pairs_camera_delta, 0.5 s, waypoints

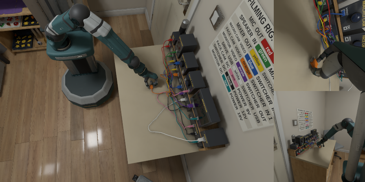R 98 -33 1074, 4 76 64, 99 -13 9, 12, tips 15 28 124, 16 66 125, 6 44 74. Base. Camera 996, 4 -38 -92

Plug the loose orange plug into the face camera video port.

position x=+0 y=+3 z=+5 rotation rx=-0.1 ry=+0.0 rz=+0.0 grip=-1 thumb thumb_x=+0 thumb_y=+3 thumb_z=+0 index index_x=-1 index_y=-2 index_z=+0 middle middle_x=+0 middle_y=+0 middle_z=+0 | base forward=+0 left=+0 turn_left=+0.0
